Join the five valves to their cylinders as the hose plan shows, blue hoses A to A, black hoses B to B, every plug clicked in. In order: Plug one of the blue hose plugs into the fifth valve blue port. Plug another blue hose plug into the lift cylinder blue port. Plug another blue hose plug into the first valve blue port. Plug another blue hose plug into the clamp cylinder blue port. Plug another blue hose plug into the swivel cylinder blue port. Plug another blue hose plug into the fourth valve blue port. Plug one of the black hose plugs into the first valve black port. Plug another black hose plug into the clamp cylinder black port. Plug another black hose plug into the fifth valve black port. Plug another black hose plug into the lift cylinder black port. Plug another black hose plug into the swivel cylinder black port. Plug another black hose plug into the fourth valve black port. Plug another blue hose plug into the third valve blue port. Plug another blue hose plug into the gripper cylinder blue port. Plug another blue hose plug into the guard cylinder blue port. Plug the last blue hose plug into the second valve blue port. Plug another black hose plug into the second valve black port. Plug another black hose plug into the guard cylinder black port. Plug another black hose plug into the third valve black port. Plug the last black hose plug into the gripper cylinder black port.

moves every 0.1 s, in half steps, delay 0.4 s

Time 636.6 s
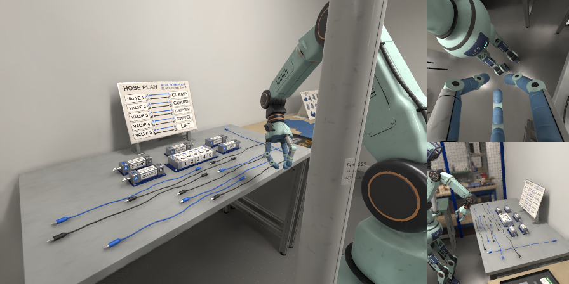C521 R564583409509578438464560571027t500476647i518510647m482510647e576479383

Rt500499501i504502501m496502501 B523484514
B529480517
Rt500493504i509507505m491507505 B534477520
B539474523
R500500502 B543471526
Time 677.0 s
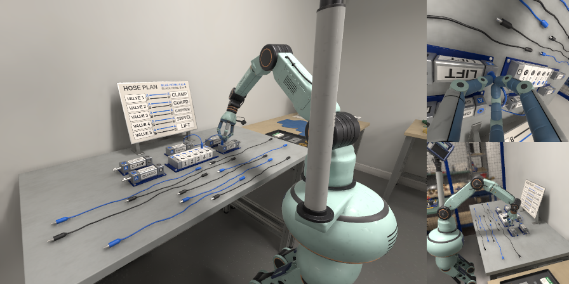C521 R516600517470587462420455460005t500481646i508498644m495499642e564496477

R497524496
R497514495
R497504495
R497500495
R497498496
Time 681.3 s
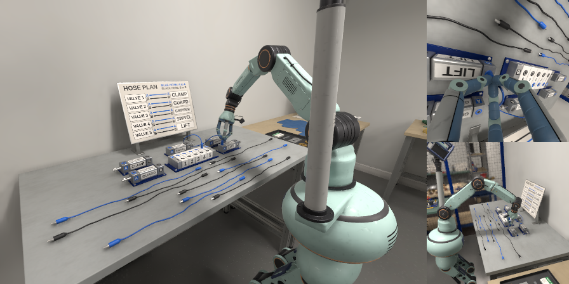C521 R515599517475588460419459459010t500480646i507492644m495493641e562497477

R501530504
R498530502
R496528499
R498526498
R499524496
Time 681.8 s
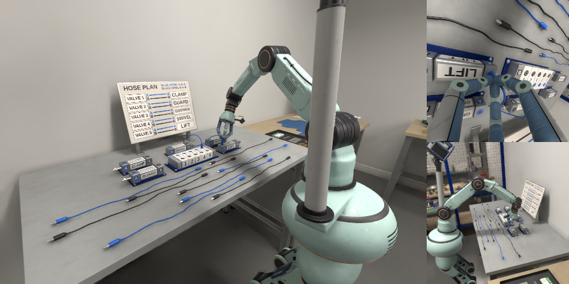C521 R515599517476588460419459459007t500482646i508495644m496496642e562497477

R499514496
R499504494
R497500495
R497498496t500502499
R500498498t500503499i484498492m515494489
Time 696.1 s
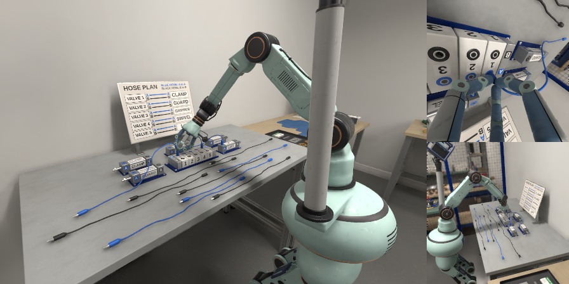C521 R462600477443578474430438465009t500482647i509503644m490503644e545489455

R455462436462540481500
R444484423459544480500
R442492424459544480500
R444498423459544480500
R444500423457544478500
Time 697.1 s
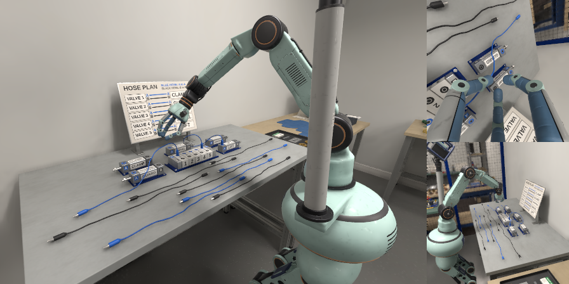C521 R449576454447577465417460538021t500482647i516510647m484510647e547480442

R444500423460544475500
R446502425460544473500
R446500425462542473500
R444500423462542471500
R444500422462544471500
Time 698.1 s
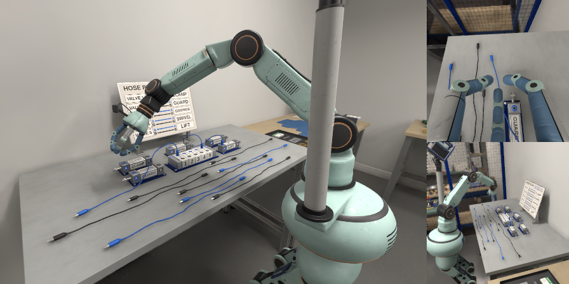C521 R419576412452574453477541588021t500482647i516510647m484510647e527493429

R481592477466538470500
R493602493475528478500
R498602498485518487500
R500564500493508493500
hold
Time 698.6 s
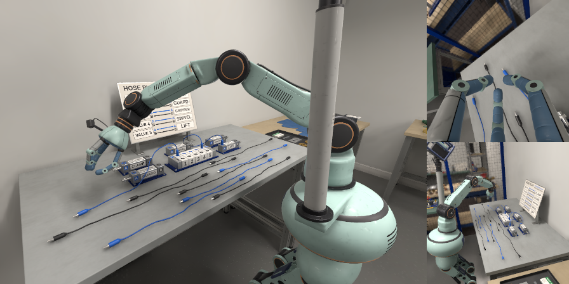C521 R407587395455571447526568569021t500482647i516510647m484510647e515508423

hold
hold
hold
R490526480500498500500
R480550463500496500500
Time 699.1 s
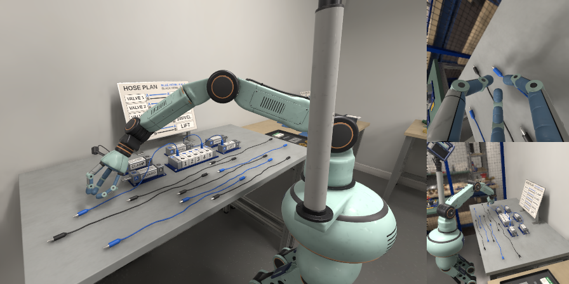C521 R406606393455570444544572554021t500482647i516510647m484510647e510520423

R481556465
R488542482
R496524493
R500512498
Ri500502501m499502501
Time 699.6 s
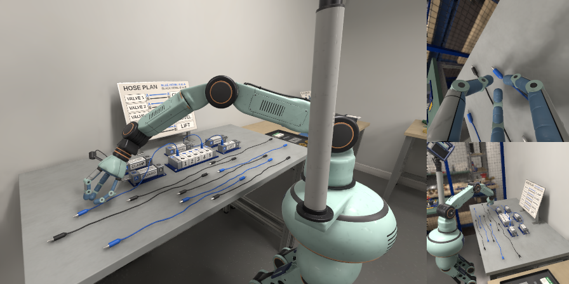C521 R404611389456570443543572555021t500482647i516510647m484510647e508526421

Rm499503501
Ri500504502m498505502
Ri501505502
Ri490497500m511496499
Ri482493489m517492490
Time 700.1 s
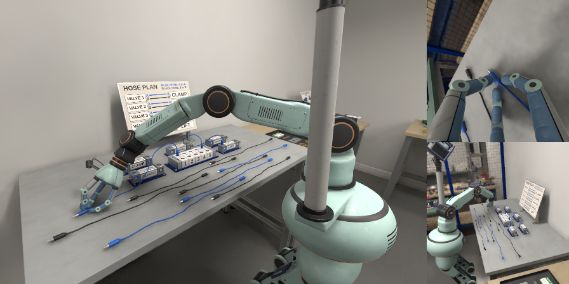C521 R403616387456570443542572555018t500482647i516507646m485506645e507531420

Ri483494490
Ri488496491m511496492
Ri489498494m510498495
Ri489498494m511498495
Ri488498493m511497494
hold
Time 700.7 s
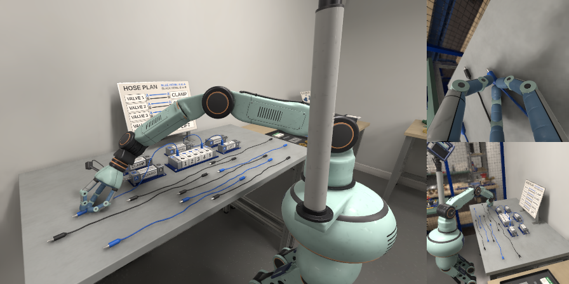C521 R403618387456570443543572555005t500482647i507501642m493501642e506532420

Ri488497493
hold
hold
R500456500509496504500
R500416500518490509500
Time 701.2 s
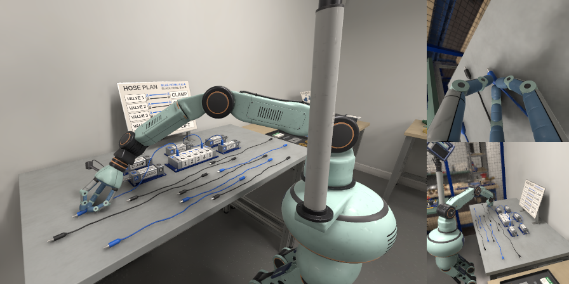C521 R403617387456570443543572555005t500482647i507500642m493500642e506532420

R502410498525486511500
R502432498529486511500
R500440498531484510500
R500442498531482510500
R500442502533482510500
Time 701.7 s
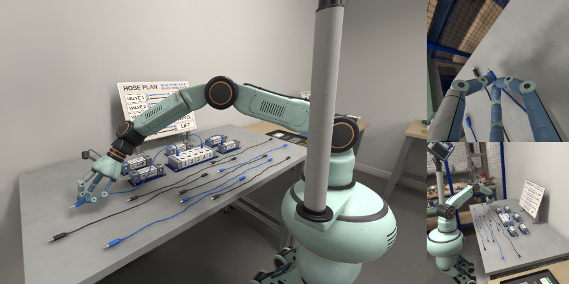C521 R403606387456572447536568563006t500481647i507500642m493500642e508524419

R501442504533482510500
R500446512532482508500
R500450520532482508500
R502456530532480508500
R504464540532480506500
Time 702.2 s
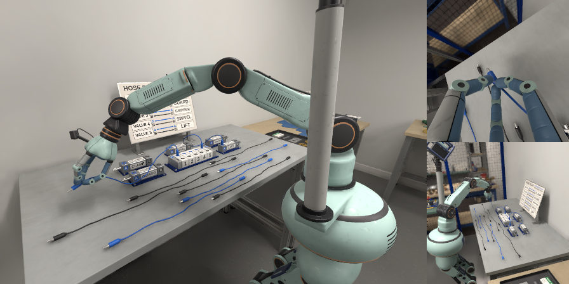C521 R403590387455581462518550585006t500481647i507500642m493500642e513512414

R501474547531482504500
R502484551531482504500
R502490553533480504500
R503494555533480502500
R503498555533480500500
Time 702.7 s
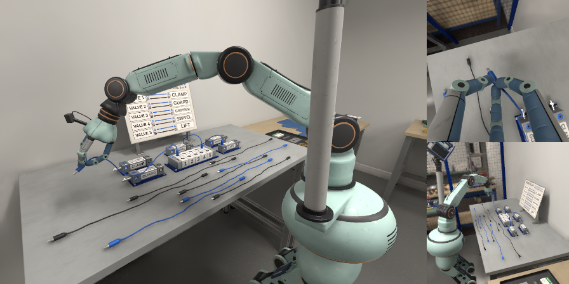C521 R403578396454586479498523597005t500481647i507500642m493500642e516504413

R503502555533480500500
R501502555531480500500
R503500555531480500500
R503500555532480498500
R503500555534480497500
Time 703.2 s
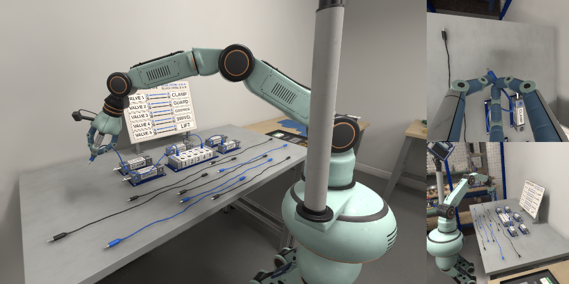C521 R404576411455589497479493598005t500481647i507500642m493500642e517503415

R503502555532480496500
R503500555531480494500
R501500555531482494500
R501502555531482494500
R503506555533480493500
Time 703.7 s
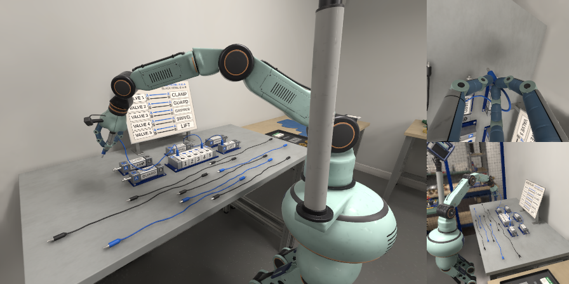C521 R404576426455588514461466585005t500481647i507500642m493500642e518503417

R502510553533480491500
R503520555533482489500
R503538555529484490500
R502566542521488494500
R501584526513492495500
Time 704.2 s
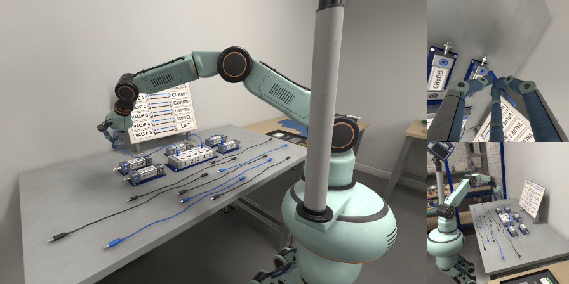C521 R405577442456584531443447563005t500481647i507500642m493500642e517504419

R500558510
R501520504
R502500500502500502500
hold
R498500500500500500500
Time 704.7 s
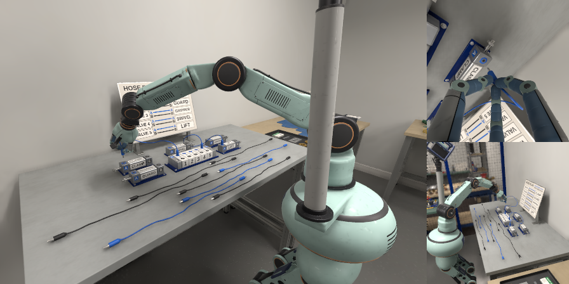C521 R405592453457580542433441545005t500481647i507500642m493500642e514511421

R498500500
hold
hold
hold
hold
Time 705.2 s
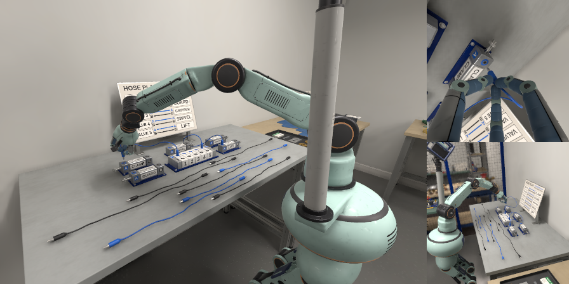C521 R405593453457579543433440544005t500481647i507500642m493500642e513512421

R502510489502502502500
R502520481506504501500
R498522492
R495518507
R498518511
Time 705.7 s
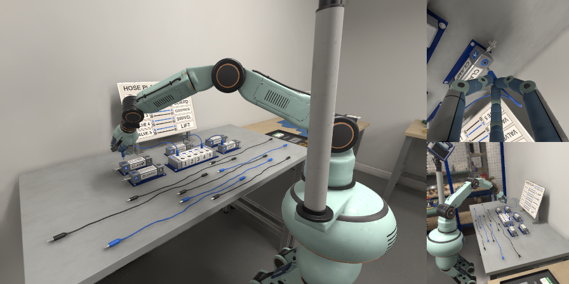C521 R405593453457579543433440544005t500481647i507500642m493500642e513512421

R500516502500500502500
R502520498
R504526497
R504528499
R504530499i488495493m511496494
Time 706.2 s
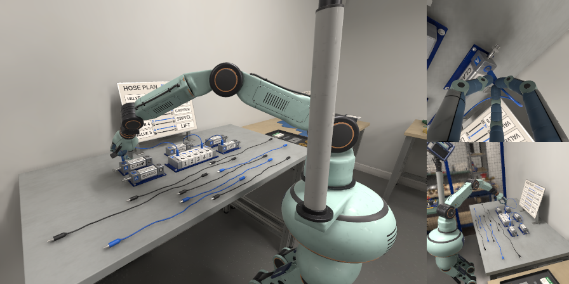C521 R405598452457578546434438544005t500481647i507500642m493500642e512515420

R504530499i488494492m511494493
R502524502i488494492m511495494
hold
R502518502
R498508502
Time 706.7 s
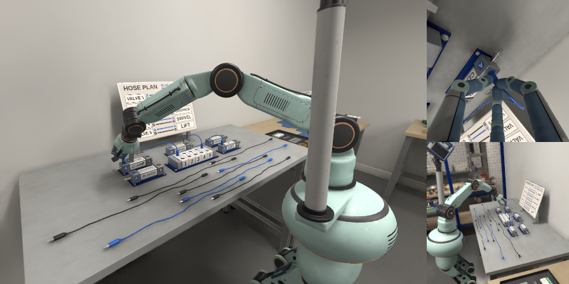C521 R406601451456577546435437543006t500482647i507503642m492503642e512515420

R495498505
R495494505
R496494503m510497495
Ri487497492m510499495
Ri486498491m511499494
Ri485497490m512498493
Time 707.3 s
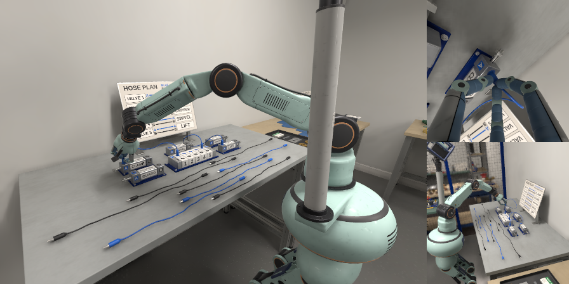C521 R406600452456577546435438543005t500482647i507501642m493501642e512515420

Rm513498493
Ri505507503m494507504
Ri513512506m487512506
R504494497i514514506m485514506
R517464482i510509504m491510504
R529428470498502500500i501501501m499502501
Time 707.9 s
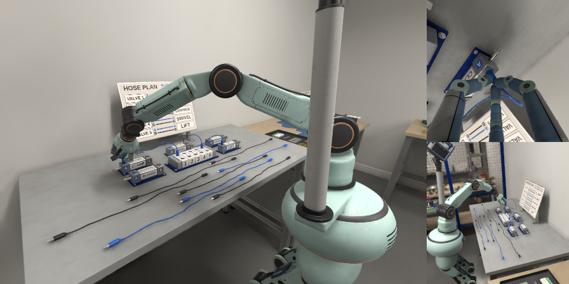C521 R405600452457578546434438543006t500481647i507499642m493499641e512516420

R532408475493506504500i497498499m503498499
R535410491485510507500
R558432505474516511500m502498499
R585460516464522515500i499499500
R600480521460526516500
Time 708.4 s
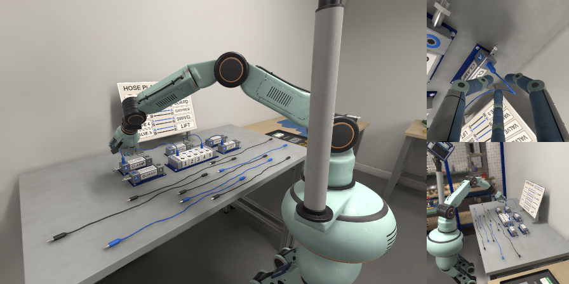C521 R409589448457578545436438545025t500482647i519511648m481512648e515508419

R604492522458530514500
R604500522458530513500
R604502522455530511500
R604502520455530511500
R606502520455530509500
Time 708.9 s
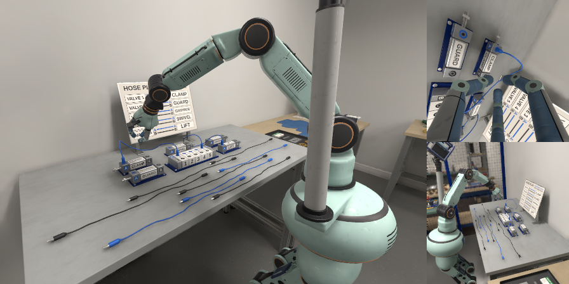C521 R426576450453582533451445568021t500482647i516509647m484509647e533485423

R606502522456530507500
R604502522456530505500
R604502522454530503500
R602500522454530503500
R602500522456530503500
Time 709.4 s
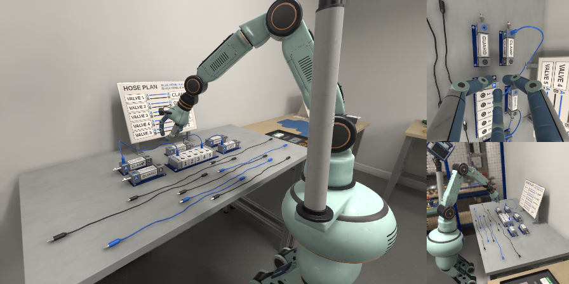C521 R457576455450586511483478596021t500482647i516509647m484509647e554471429

R604502522455530501500
R604502522455528497500
R604502522454528495500
R604506522454528493500
R604512520454526493500
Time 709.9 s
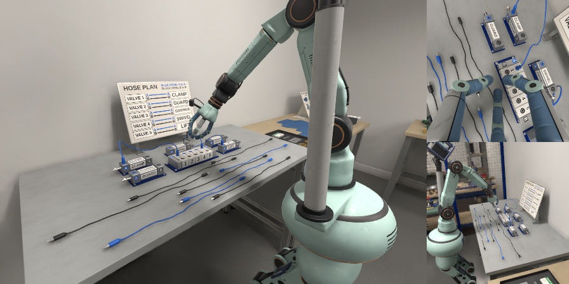C521 R485576460447584490511518598021t500482647i516509647m484509647e570464431

R596534520453526491500
R583558518455526489500
R556582513456524486500
R531598510461520487500
R513604506472514491500
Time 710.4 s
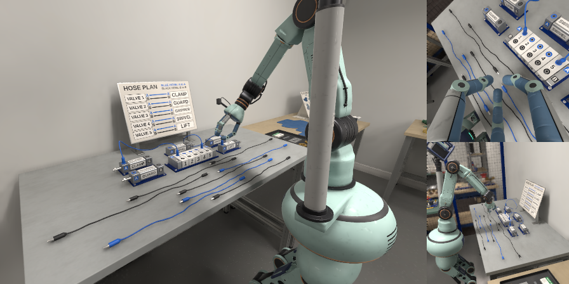C521 R513577465444577470535555576021t500482647i516509647m484509647e578463434

R506600501482508493500
R502562500
R500522500500502498500
hold
hold
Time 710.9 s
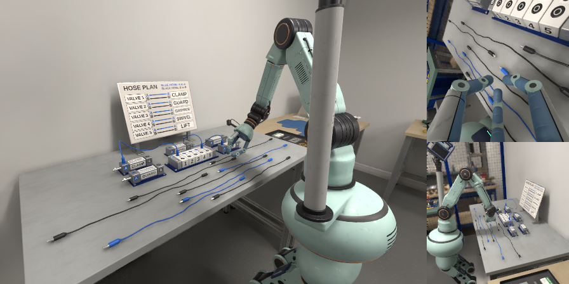C521 R524601467444569455553572545021t500482647i516509647m484509647e572476459

hold
R484524489500498500500
R469548478500496502500
R471552479
R483542487
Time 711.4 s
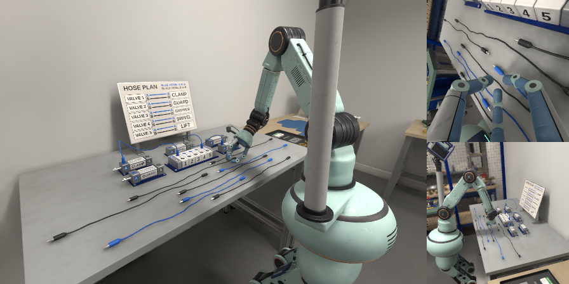C521 R524606467444569454554572544021t500482647i516509647m484509647e569482465

R493526493
hold
R498508498i501504501m499505502
Ri501506501m499506502
Ri501507502
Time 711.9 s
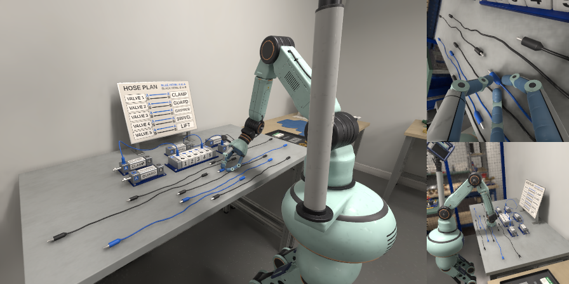C521 R518616463445569453553572545018t500482647i515506646m485506645e563489470

Ri502508502m498508503
Rm498509503
Ri497503502m503504502
Ri482494491m518494490
hold
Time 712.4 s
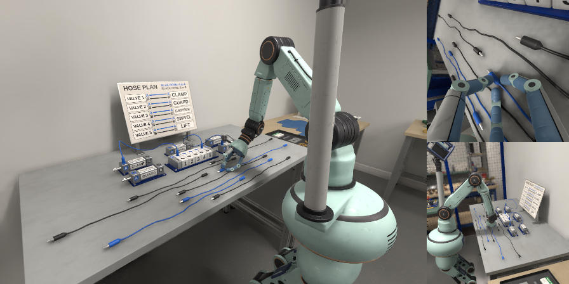C521 R518616463445569453553572545017t500482647i515505645m485504645e562490470

hold
R500500500m511498494
Ri488497494m512498494
hold
Ri487497493m513498493
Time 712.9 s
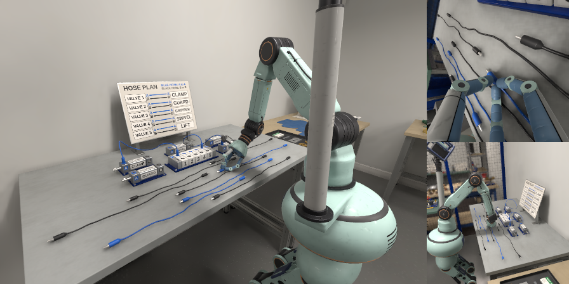C521 R518617463445569453553572545005t500482647i507501642m493500641e562490471

hold
Rm514497492
hold
hold
hold
R500454500506498499500
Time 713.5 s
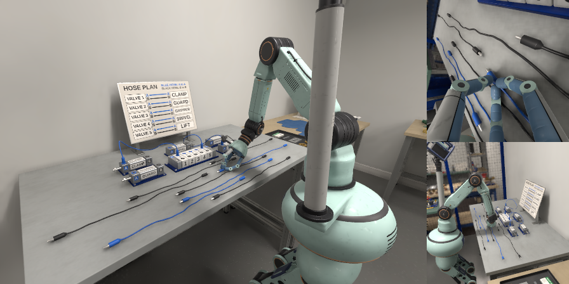C521 R518617463445569453553572545005t500482647i507501642m493499642e562490471

R500406500513496495500
R499388496523494493500
R499394494531490492500i486496492m514497491
R497398496535488489500m515496491
R495402497535490489500i485496491
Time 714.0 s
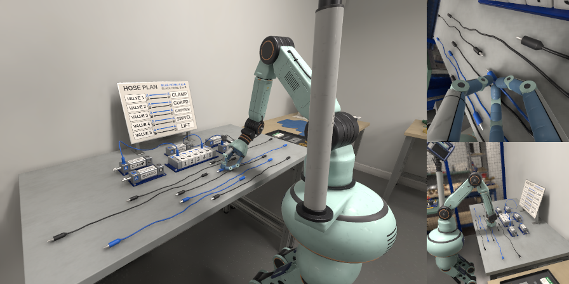C521 R518614463445570454553571546005t500482647i507500642m494499641e563487468

R488402500535488489500m516496490
R477408509532488487500i485496491
R455424521532488486500
R434444529532488486500
R420468538532486486500
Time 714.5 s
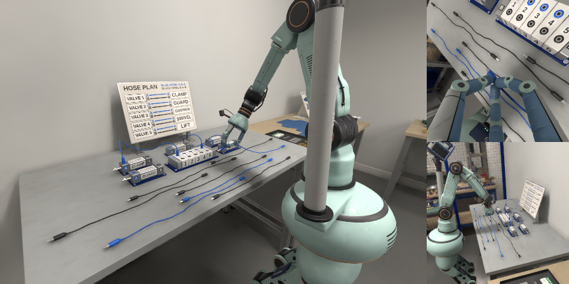C521 R518585463454585473553550568005t500481647i507499642m494498641e577464436

R414488542532486486500
R412498542533488483500
R412500542533488483500
R412500542531486484500
R414502542531486482500
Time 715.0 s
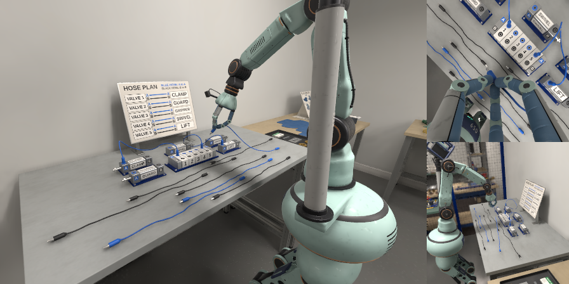C521 R505568470468595496548520586006t500481647i507499642m494497641e581460426

R414504542531488482500
R412504542531488480500
R413504544531486480500
R415506543530486478500
R416518541530488478500
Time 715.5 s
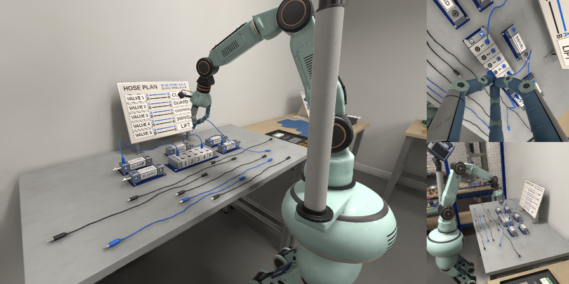C521 R481567482483596521537486592006t500481647i507499642m494497641e562468433

R422534538528488476500
R435560533528488476500
R452586526524490479500
R474602513517494484500
R491604506511496492500
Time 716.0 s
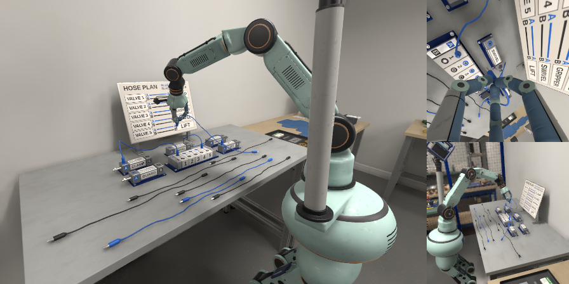C521 R458568494497589546520456587006t500481647i507499642m494497641e537485437

R500568502
R504526501
hold
hold
hold
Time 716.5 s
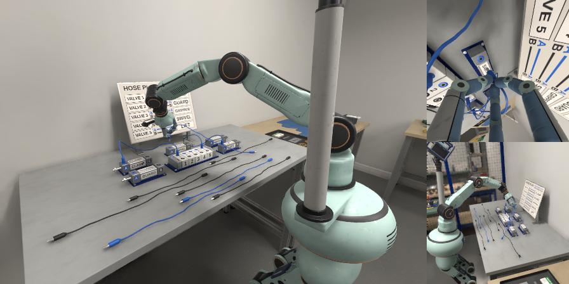C521 R446589500507579561505439579006t500481647i507499642m494497641e520508438

R493510495499502496500
R488520492496504493500
R496522499
R505518507
R507516507
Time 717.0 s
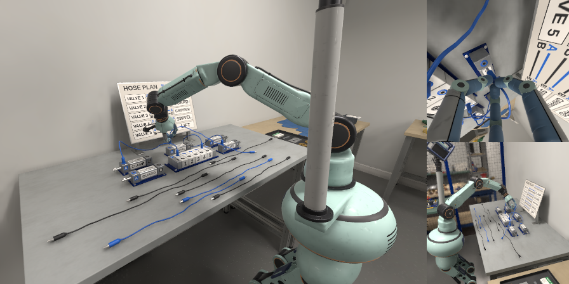C521 R447592500506579561505438579006t500481647i507499642m494497641e519509439

R502518502
R500520498
R500526498
R501528496
R501532496
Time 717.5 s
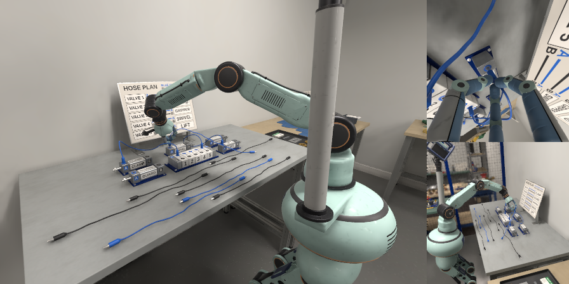C521 R446597500510579560505439579006t500481647i507499642m494497641e517514439

R501530496
R502524498
R504522497
R502518500
R501508504
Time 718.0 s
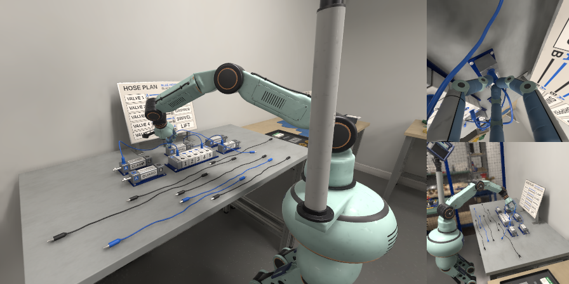C521 R446600499509579561505439579005t500482647i508502643m494500642e516516439

R502498508
R501494506
R501492504
Ri484497491m516497490
hold
